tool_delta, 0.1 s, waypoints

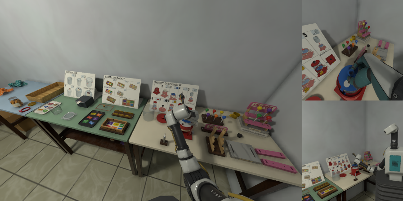R 265 512 516, -2 83 56, 100 0 3, 9, tips 15 28 124, 16 59 126, 7 45 63, -10 43 56, -22 42 51. Base. Camera 681, 0 59 81, 100 -1 0

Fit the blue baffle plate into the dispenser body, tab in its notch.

R498500503500500500491t502519494i503481493m500500500r500500500l501499500 B500500500
